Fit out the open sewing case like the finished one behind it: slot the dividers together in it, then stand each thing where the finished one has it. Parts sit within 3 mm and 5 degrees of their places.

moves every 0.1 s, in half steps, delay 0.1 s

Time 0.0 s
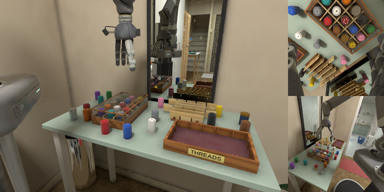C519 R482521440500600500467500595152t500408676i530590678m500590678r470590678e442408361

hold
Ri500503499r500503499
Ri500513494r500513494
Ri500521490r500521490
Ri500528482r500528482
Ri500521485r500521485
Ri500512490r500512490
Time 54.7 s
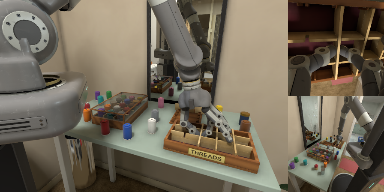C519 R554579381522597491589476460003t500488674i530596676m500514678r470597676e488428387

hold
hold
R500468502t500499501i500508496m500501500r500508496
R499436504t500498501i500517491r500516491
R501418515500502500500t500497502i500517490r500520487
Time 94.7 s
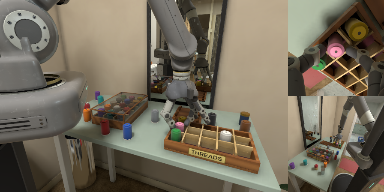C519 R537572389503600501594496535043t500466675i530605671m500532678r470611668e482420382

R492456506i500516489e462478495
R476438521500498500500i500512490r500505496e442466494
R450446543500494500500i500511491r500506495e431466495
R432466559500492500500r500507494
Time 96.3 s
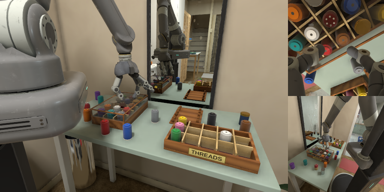C519 R475561444504600502584496554044t500465675i530624657m500533678r470624657e435416393

R418502573502492500500
R418502573500492500500
R420502573500492500500
R420504573502492500500e454528521
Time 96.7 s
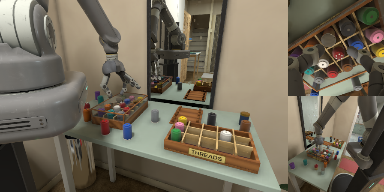C519 R457562460504600502581496559044t500465675i530624657m500533678r470624657e425421397

R420502573502492500500e454530521
R421502571502492500500e460532521
R423502570502492500500
R432502559500494500500
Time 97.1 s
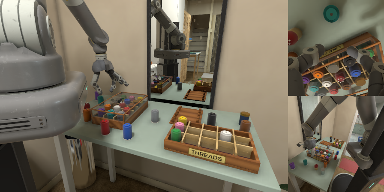C519 R442563474504600502577496563044t500465675i530624657m500533678r470624657e416428402

R448502545500496500500
R469502527501496502500
R489500512
hold
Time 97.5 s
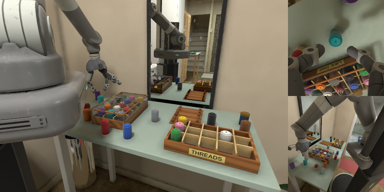C519 R434563481503600502576496565044t500465675i530624657m500533678r470624657e413432405

hold
hold
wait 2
R502498499
hold
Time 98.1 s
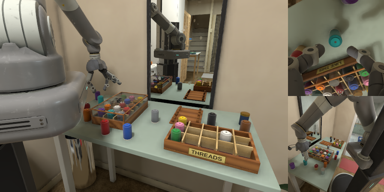C519 R434563481503600503576496565044t500465675i530624657m500533678r470624657e413432404

hold
hold
R500526500
R498550500
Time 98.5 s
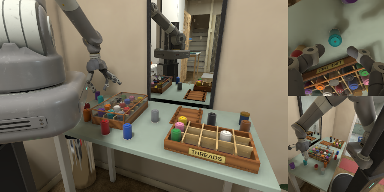C519 R435563481503600503576496565044t500465675i530624657m500533678r470624657e413433405

R498552501
R500538502t500503500m500496500
R500522500t500504500
R500510498m500496500
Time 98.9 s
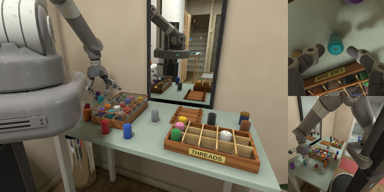C519 R435573481503600502576496565042t500466675i530624657m500531678r470624657e413438409

Rt500504500m500496500
Rt500504500m500496500
Rt500504500m500496500
Rt500499500m500499500
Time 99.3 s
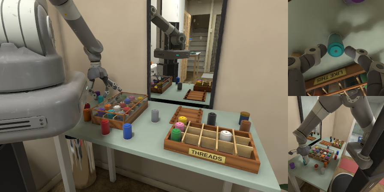C519 R434574481503600503576496565033t500470676i530624657m500527678r470624657e413438409

Rt500507498i500497503m500487496r500497503
R500500500t500516495i500493506m500475490r500494505
Rt500520493m500470487r500493506
R498500501i500492506m500473489r500492506
Ri500492506m500474490r500492506
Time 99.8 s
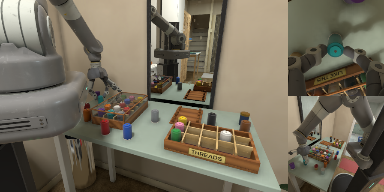C519 R434574481503600503576496565029t500471675i530617663m500524677r470618663e413438409

Rt500518494i500492506m500475490r500492506
Rt500517495i500492505m500475491r500492505
Ri500492505m500476491r500492505
R500480498i500492505r500492505
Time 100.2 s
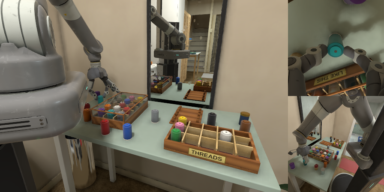C519 R434574481503600503576496565030t500472675i530609669m500525677r470609669e413438409

R500448498t500516495i500492505m500476491r500492505
R507420496t500515495i500493504m500477492r500492505
R518406486i500496502m500478492r500493503e519442457
R538414470500502500500t500514495r500496502e532440454
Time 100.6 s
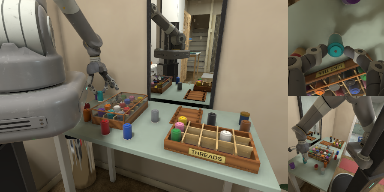C519 R435562480503600503576496565030t500472675i530600674m500525677r470600674e415428402

R563442452498504500500i500498501m500479493
R581470438498506500500t500514496r500497501
R588490435498508500500i500498501r500497501
R590498434498506500500
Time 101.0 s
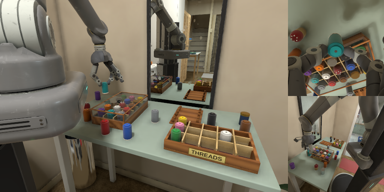C519 R450550469503600503578496562030t500472675i530598675m500525677r470596676e424418394

R590500434500506500500
R589500433500506500500
R589500431498506500500t500513496i500499500m500480493
R589500431498506500500m500481493
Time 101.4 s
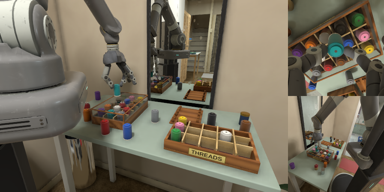C519 R470551454503600503581496559030t500472675i530597676m500525677r470594676e434413389

R589500433500506500500t500512496i500499500m500481494
R589500433500506498500i500498500e536490486
R589500433499506498500e533494490
R589500433498506500500e540496489
